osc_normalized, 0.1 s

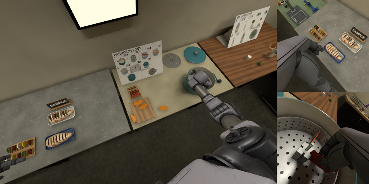R 269 -728 80, -2 -2 -100, -36 -93 2, 0, tips 14 41 124, 21 54 125, 5 53 125, -12 43 55, -28 40 51. L 426 385 446, 3 -51 -86, -47 -77 44, 96, tips 15 12 123, 26 -105 124, 5 -106 125, -16 -106 122, -40 -102 103. Base. Head -35 66. Camera 209 -34 933, 33 -23 -91, -57 -82 0

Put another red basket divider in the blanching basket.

[-0.002, -0.004, -0.017, 0.000, 0.000, 0.000, 1.00, 0.000, 0.000, 0.000, 0.000, 0.000, 0.000, 0.000, 0.000, 0.000, 0.000, 0.000, 0.000, 0.000, 0.000, 0.000, 0.000, 0.000, 0.000, 0.000, 0.000, 0.000, -1.00, 0.000, 0.000, 0.000, 0.000, 0.000, 0.000, 0.000, 0.000, 0.000, 0.000, 0.000, 0.000, 0.000, 0.000, 0.000, 0.000, 0.000, 0.000, 0.000, 0.000]
